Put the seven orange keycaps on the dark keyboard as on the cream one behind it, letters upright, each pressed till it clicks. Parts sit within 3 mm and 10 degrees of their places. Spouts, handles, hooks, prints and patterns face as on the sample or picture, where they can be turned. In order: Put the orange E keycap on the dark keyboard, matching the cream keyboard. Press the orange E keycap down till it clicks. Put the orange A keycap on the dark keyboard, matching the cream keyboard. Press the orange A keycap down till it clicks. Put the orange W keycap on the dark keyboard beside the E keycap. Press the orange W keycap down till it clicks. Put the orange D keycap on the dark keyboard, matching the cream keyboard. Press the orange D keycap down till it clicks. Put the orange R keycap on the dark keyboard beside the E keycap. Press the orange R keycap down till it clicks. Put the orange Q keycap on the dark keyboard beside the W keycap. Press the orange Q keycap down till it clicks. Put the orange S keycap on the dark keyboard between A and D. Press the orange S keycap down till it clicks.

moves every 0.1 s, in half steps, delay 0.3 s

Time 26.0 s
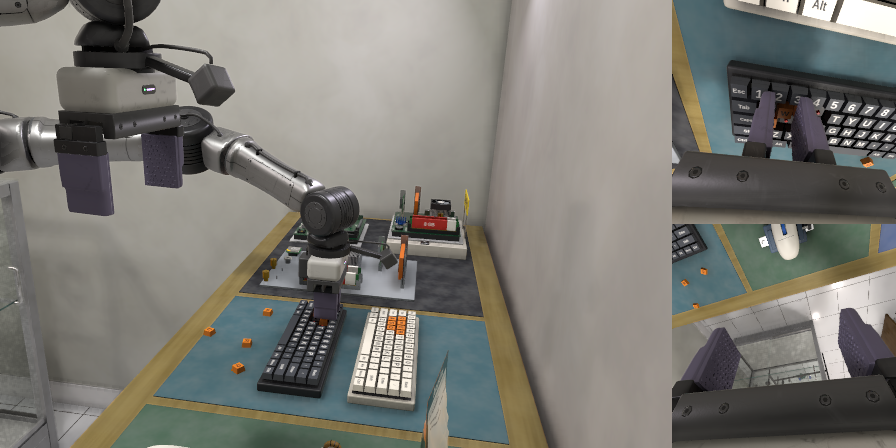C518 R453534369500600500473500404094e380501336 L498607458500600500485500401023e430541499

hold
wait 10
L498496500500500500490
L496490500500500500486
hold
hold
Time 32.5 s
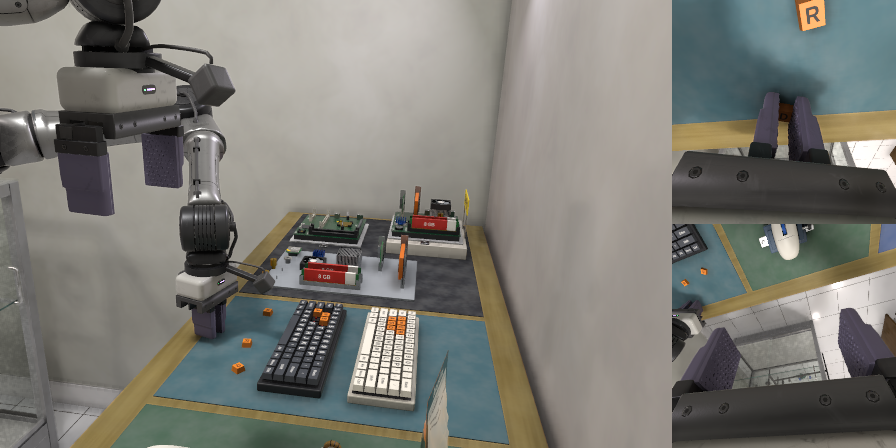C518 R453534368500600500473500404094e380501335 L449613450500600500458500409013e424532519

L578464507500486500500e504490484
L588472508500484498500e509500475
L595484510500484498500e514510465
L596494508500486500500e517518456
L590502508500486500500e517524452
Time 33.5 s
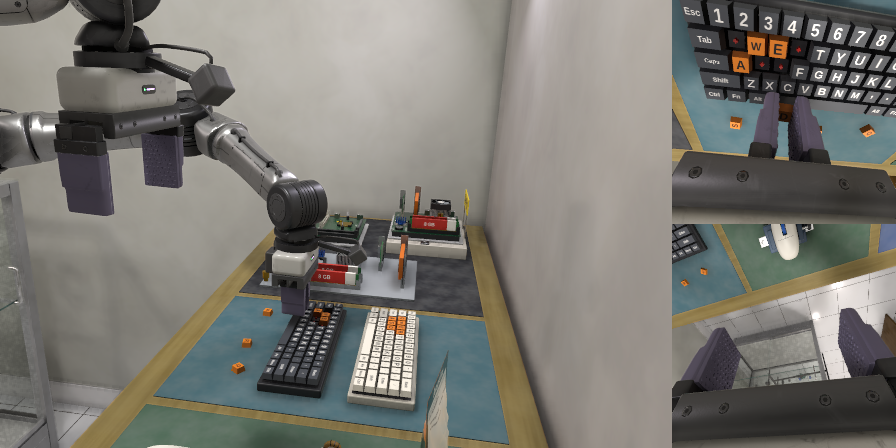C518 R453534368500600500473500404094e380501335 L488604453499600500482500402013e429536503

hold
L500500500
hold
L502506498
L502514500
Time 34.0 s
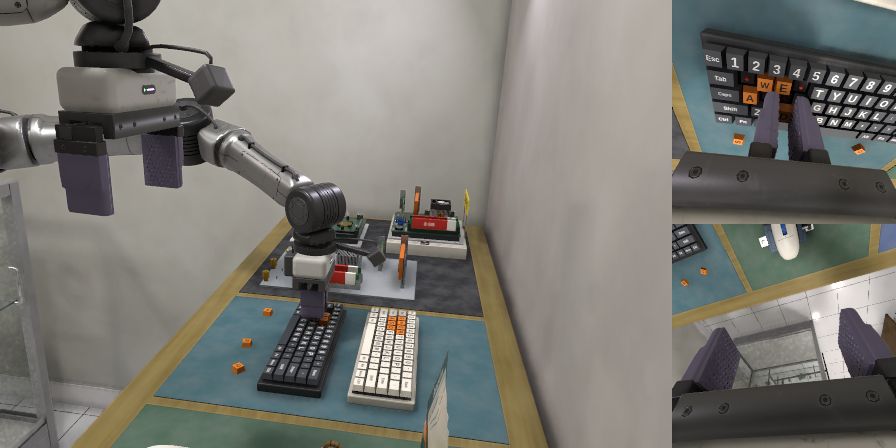C518 R453534369500600500473500404094e380501335 L492605453500600500485500401013e430537501

L500514500
L500510500500500500510
L500506500500500500507
hold
hold
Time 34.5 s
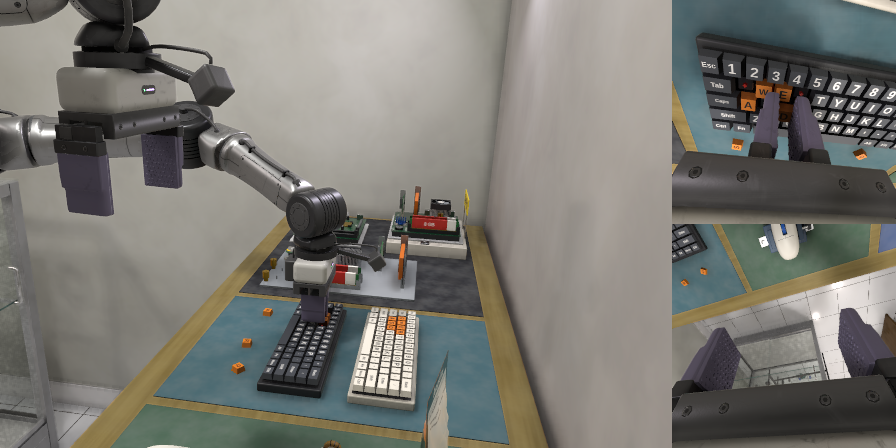C518 R453534368500600500473500404094e380501335 L493607453500600500485500401013e430539501

hold
hold
hold
hold
hold
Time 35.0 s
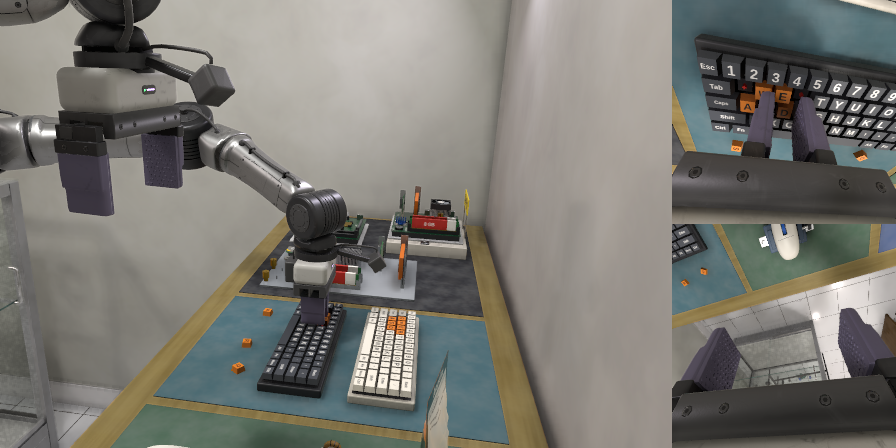C518 R453534368500600500473500404094e380501335 L493607453500600500485500401020e430539501

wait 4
L500496500500500500490
L498492500500500500486
L498492500
hold
hold
hold
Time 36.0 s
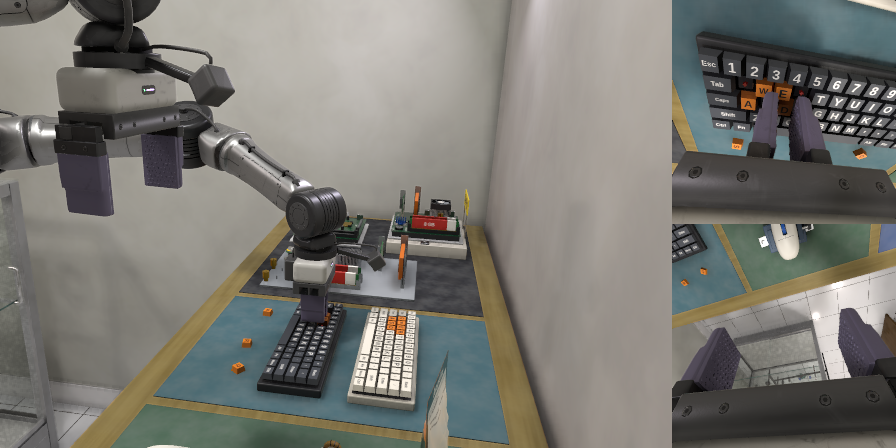C518 R453534368500600500473500404094e380501335 L492606453500600500485500401010e430538501

L500508500
L500518500
L500526500
L500534500
L498538500
hold
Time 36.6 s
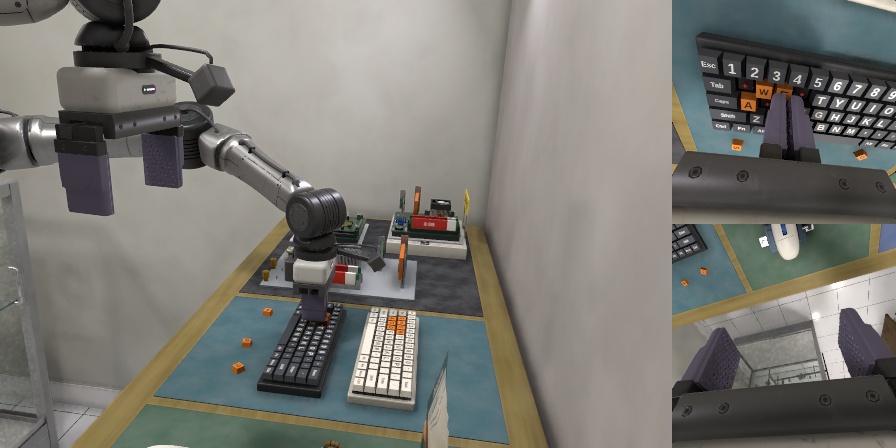C518 R453534369500600500473500404094e380501335 L492607453500600500485500401002e430539501

hold
hold
L498540500
L498542500
L498544500
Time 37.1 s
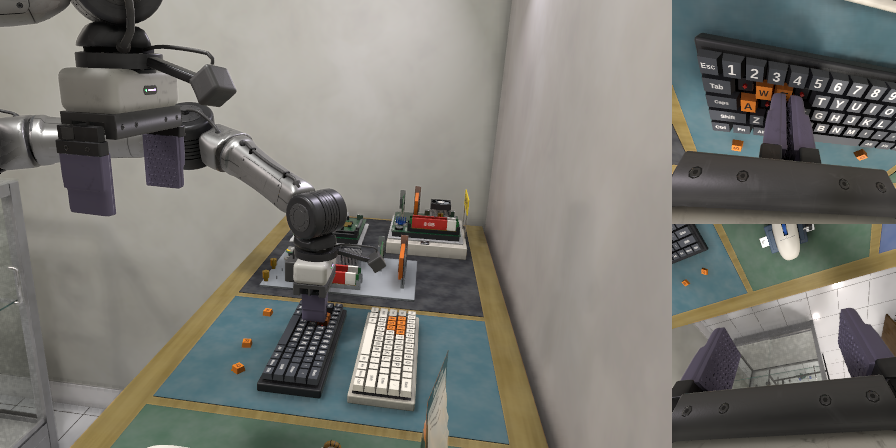C518 R454534369500600500473500404094e380501335 L493607453500600500485500401002e430539501

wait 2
L498512500
L496486498500498500522e498484502
L477474489500496500500
L456472479500494498500
L437486473500490498500
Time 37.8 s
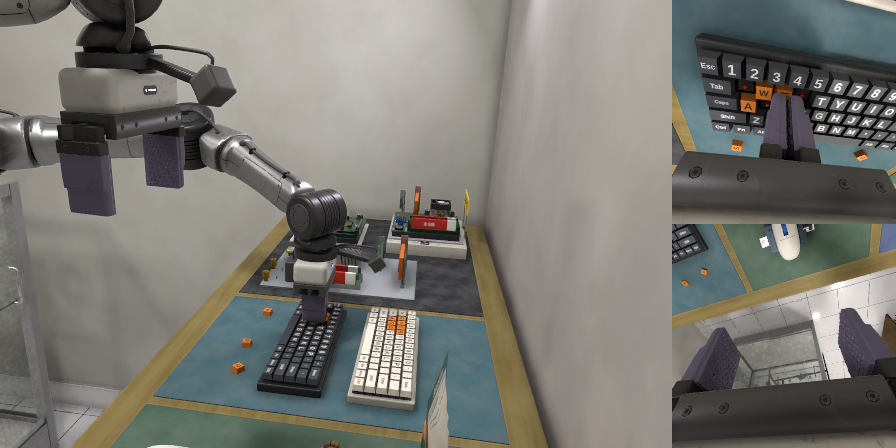C518 R454534368500600500473500404094e380501335 L492607453499600500485500401002e430538501

L423494465500488500500
L420506461500488502500e492478515
L427514466500488500500e495484508
L445522474500490500500e498494502
L464524484500494502500e500500498
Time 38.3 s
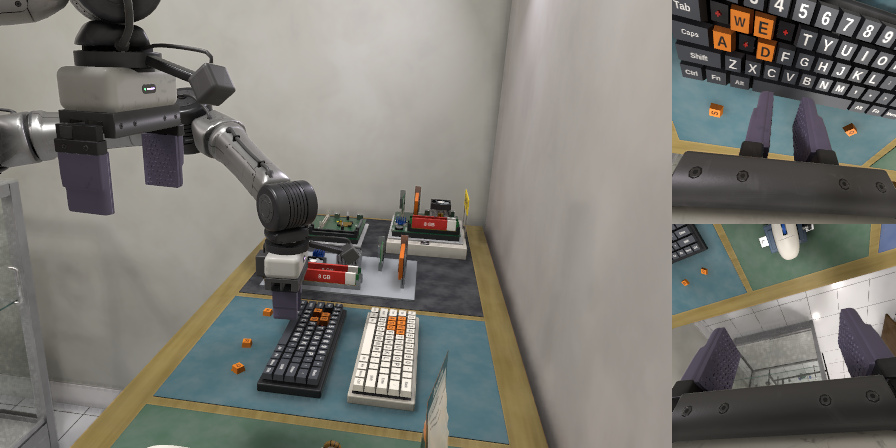C518 R453534368500600500473500404094e380501335 L477603446500600500493500400024e428531507

L481516492500496502500e502506496
L494506497e500504502
Le500502502
hold
L502504500
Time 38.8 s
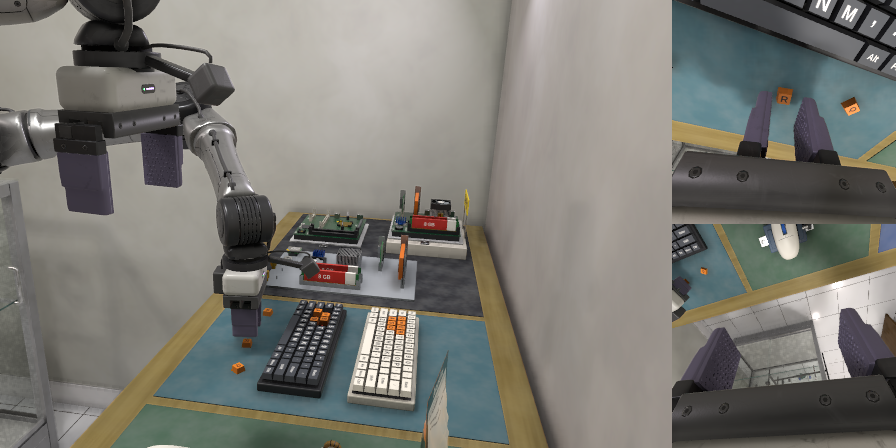C518 R453534368500600500473500404094e380501336 L466607441500600500500500400024e428531507

L500518500
L500532500
L500532500
L500522500
L500510500
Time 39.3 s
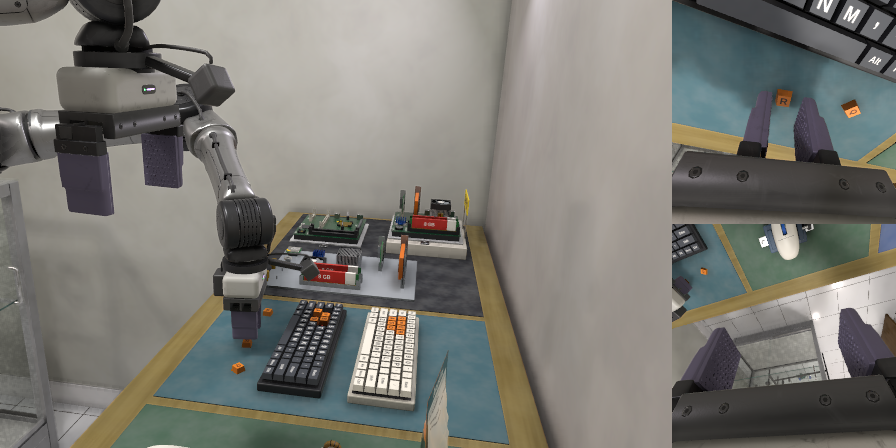C518 R453534368500600500473500404094e380501335 L466610441500600500500500400024e428533506

hold
hold
L500500500498500500485
hold
L500502502500500500500
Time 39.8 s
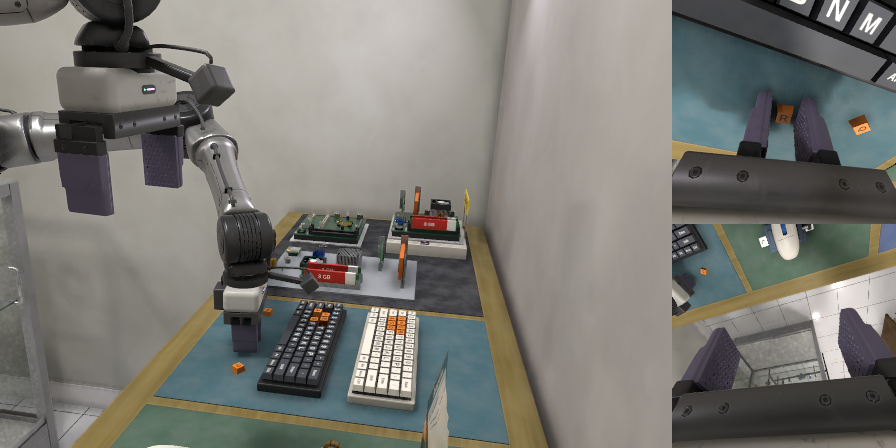C518 R453534368500600500473500404094e380501335 L466614441500600500500500400024e429534506

hold
L500500500
hold
L498506498500500500494
hold
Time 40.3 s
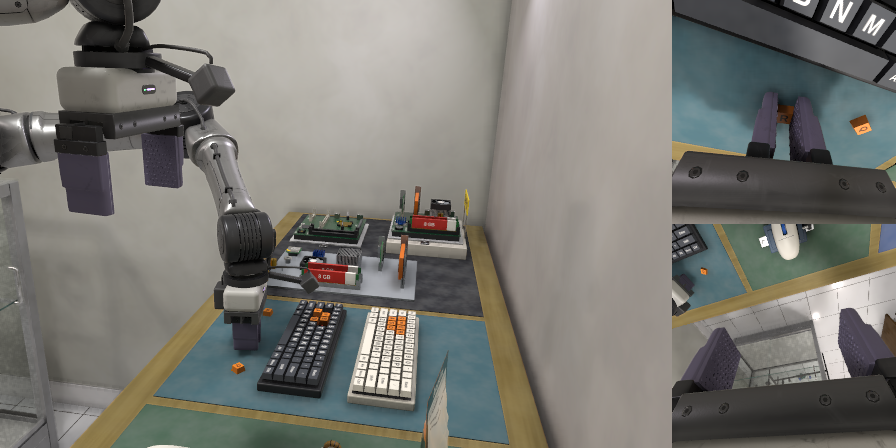C518 R453534369500600500473500404094e380501335 L466613442500600500500500400014e429534506

hold
L506492501500502500500
L518478504500506500500
L535462510500508500500e498484498
L551456516500508500500e501484490
L570462520500510500500
L582476521500510500500
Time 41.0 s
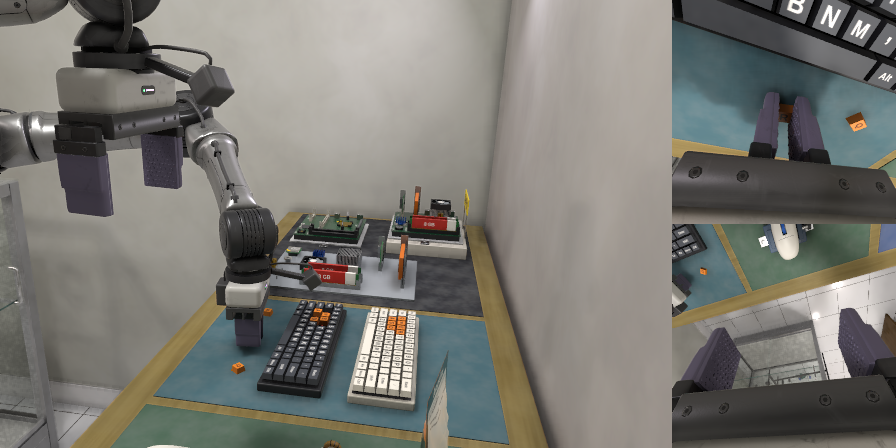C518 R453534368500600500473500404094e380501335 L469610442500600500497500400013e428533506

L582490521500510500500
L574500520500510498500
L559508516500508498500
L541510513
L519506506502502498500
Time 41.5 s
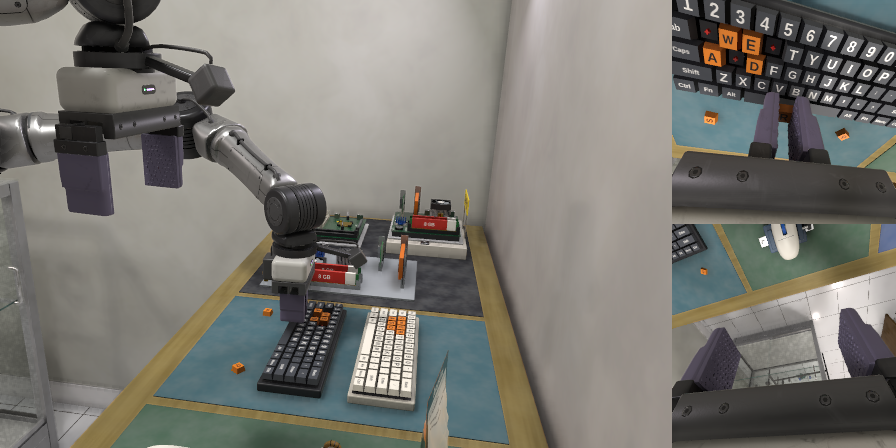C518 R453534368500600500473500404094e380501335 L489603447499600499488499401013e430537499

hold
L500500500
hold
L502502500
L502508498
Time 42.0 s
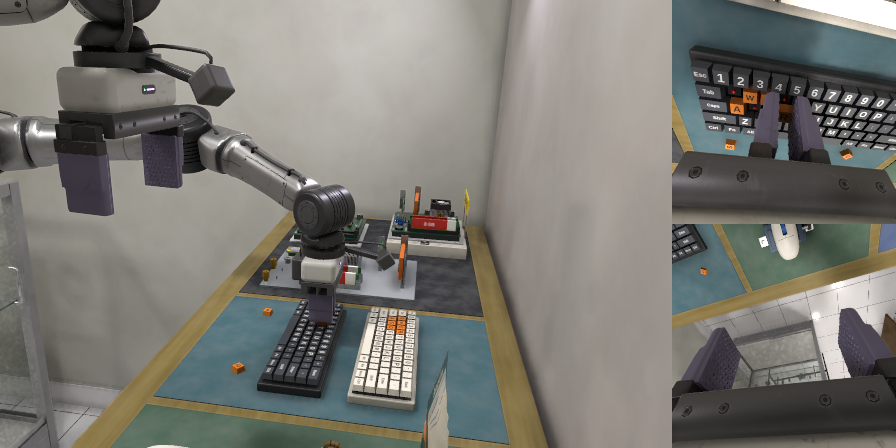C518 R453534368500600500473500404094e380501335 L496605450500600500485500401013e431539495

L504512498
L502512498
L500510500498500500510
L500506500498500500507
hold
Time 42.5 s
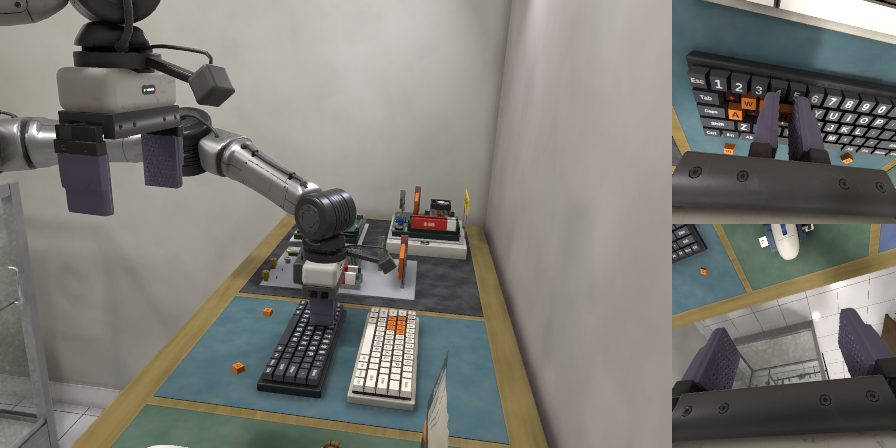C518 R453534368500600500473500404094e380501335 L496607449500600500485500401013e431541494

hold
hold
hold
hold
hold
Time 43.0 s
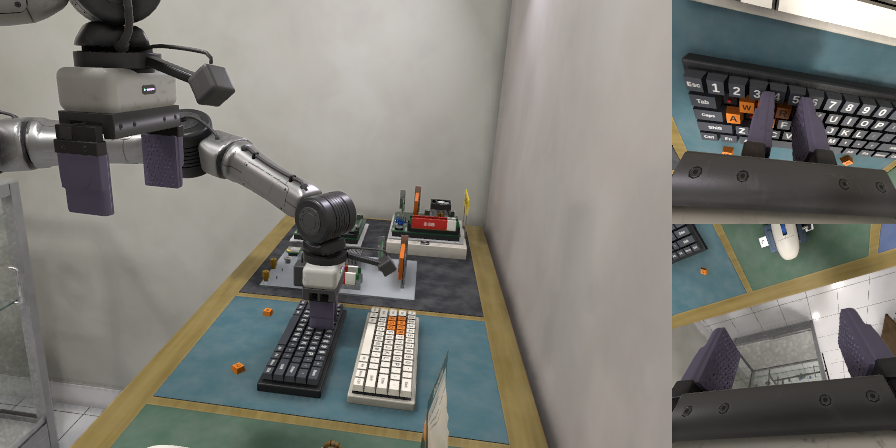C518 R453534368500600500473500404094e380501335 L496607449500600499485500401020e431541494

L498496502500500500490
L498492502500500500486
L498492500
L500498500
L500508500e503500494
L500518498e503504490
L500528498
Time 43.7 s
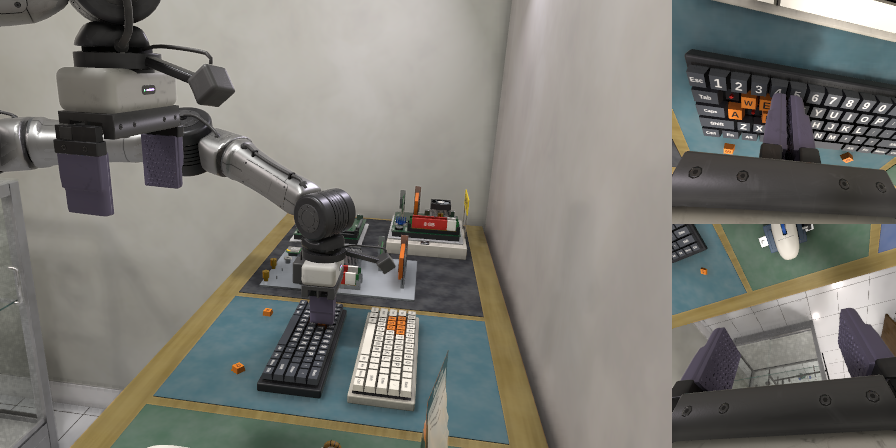C518 R453534368500600500473500404094e380501335 L496606450500600500485500401002e431541495

L498540500
L498544500
hold
hold
L498512500
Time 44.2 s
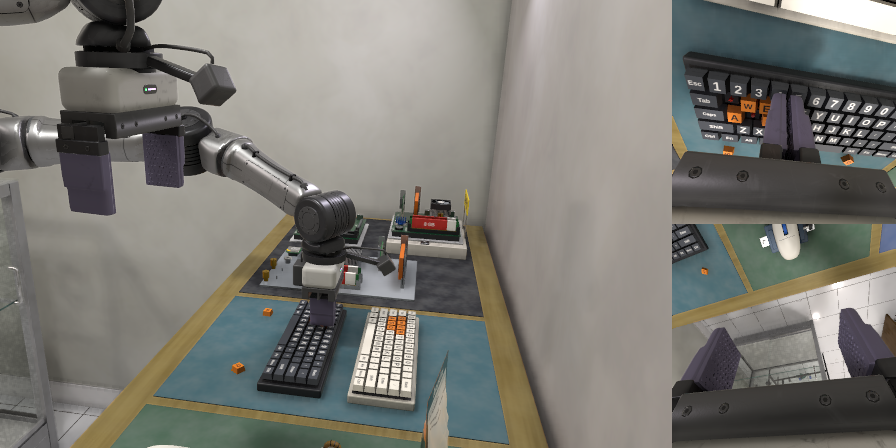C518 R454534369500600500473500404094e380501335 L496607450500600499485499401002e431541495

L496486496500502500522
L480476482500512500500
L463478468500522500500
L448486456500530500500e497472510
L438490443500536500500e498474502
L431496436500540500500e496476498
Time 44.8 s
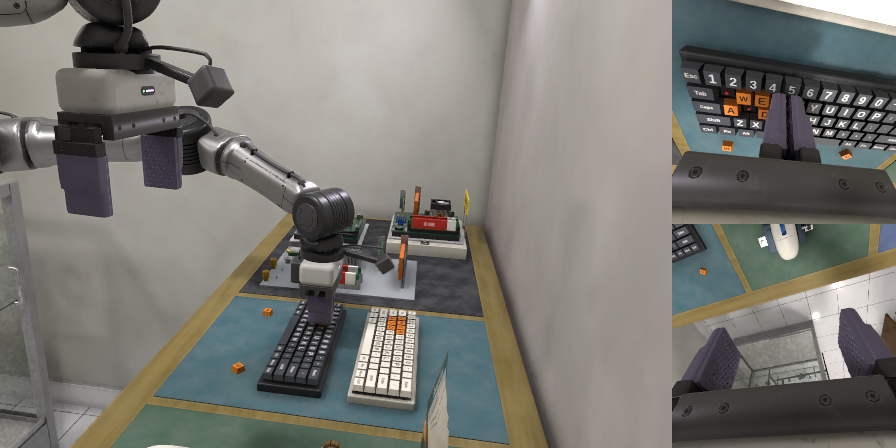C518 R453534368500600500473500404094e380501335 L494605448500600500481500402007e431539495

L425502433498544500500
L428508438498542500500
L440516445500538500500
L454522459500530502500
L469522472500522502500
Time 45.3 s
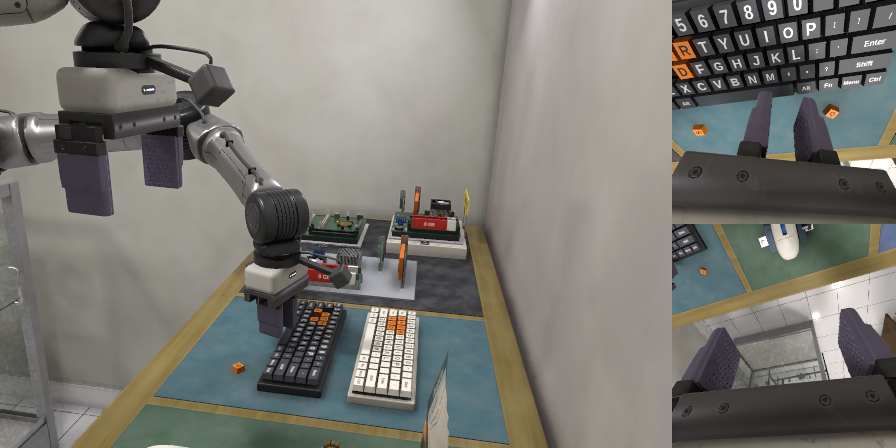C518 R453534368500600500473500404094e380501336 L475603431500600500446500416024e430533495

L485514486500512500500
L496504496
hold
hold
hold
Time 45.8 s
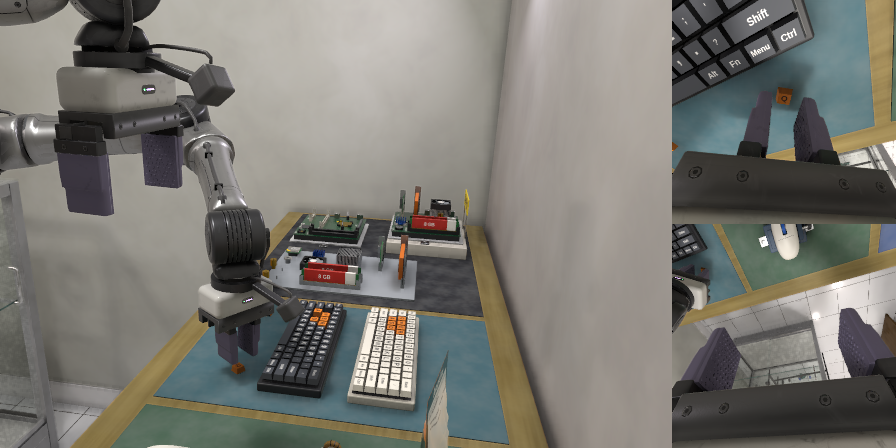C518 R453534368500600500473500404094e380501336 L466607423500600500429500430024e431535492

L500518502
L502534502500498500500e501510494
L500534500e501512494
L500520498
L500512500
hold
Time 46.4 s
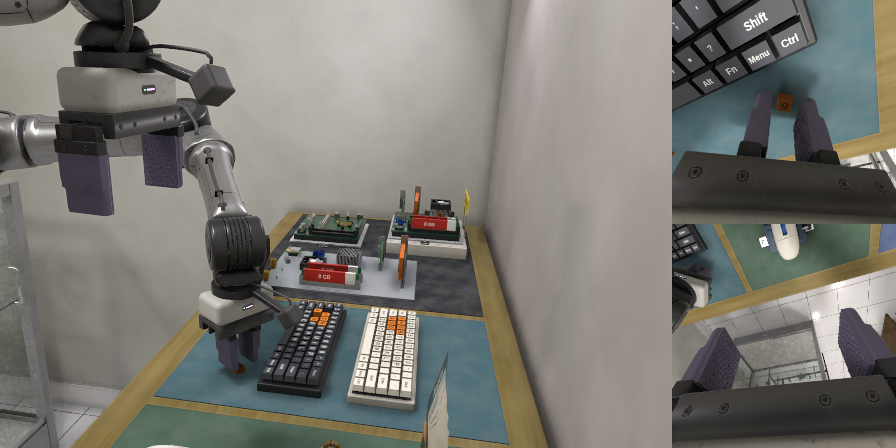C518 R453534368500600500473500404094e380501336 L466612423500600500430500429024e431537491

hold
L500500502500500500485
hold
hold
hold
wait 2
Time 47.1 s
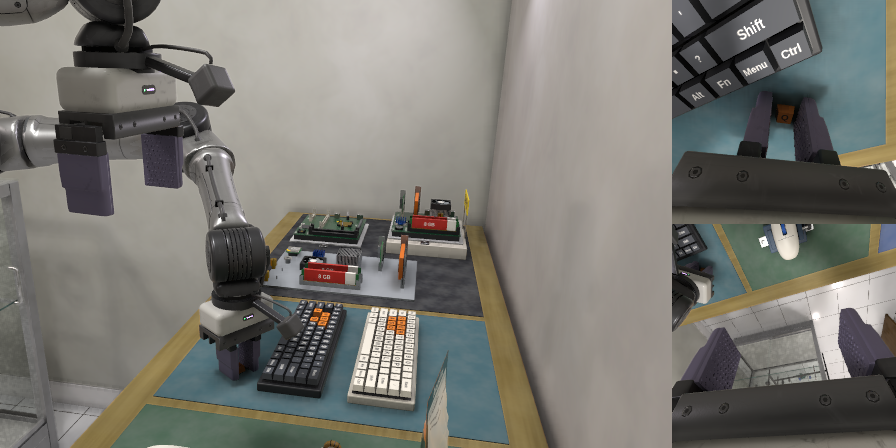C518 R453534368500600500473500404094e380501335 L466614423500600500430500429022e431538491

hold
L498504500500500500495
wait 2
L504492504500494500500
L509478511500486500500
L519462524500480500500
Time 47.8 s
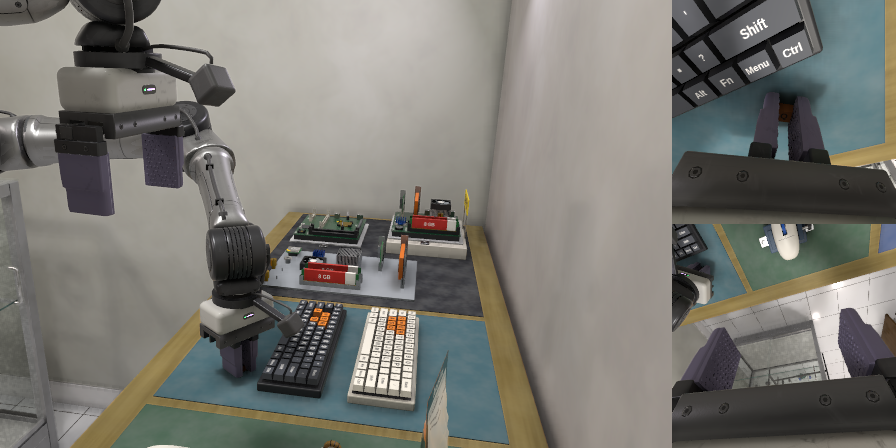C518 R453534368500600500473500404094e380501335 L466613423500600500430500429013e431538491

L532456538500476500500
L544462553500474500500
L553476564500472500500e497490526
L557490571500472500500e497496524
L559496571500472500500
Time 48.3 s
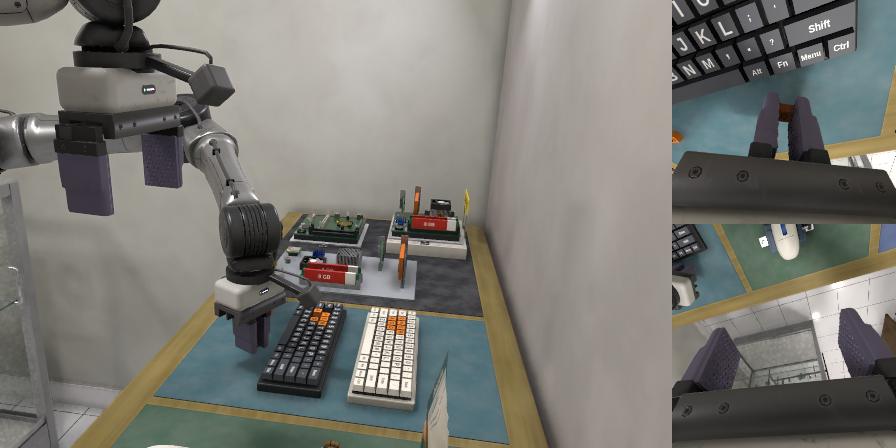C518 R453534368500600500473500404094e380501335 L471605430500600500442500418013e430535495

L558500573500470500500
L557502571500470500500
L553504564500474500500
L548506558502476500500
L537508544502480500500e499508494
